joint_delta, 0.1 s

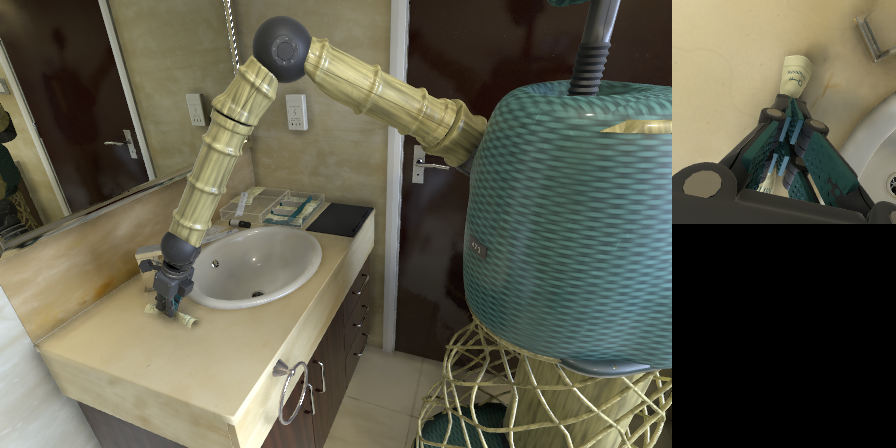R joints 122 0 -1 91 -64 -15 -87, 898 -280 28, 40 -24 -89, -53 -85 -1, 1. Torso joints 635. Base. Camera 573 552 634, -15 -88 -45, -98 19 -4

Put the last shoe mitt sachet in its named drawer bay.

R526516516510506479478499 B500500500
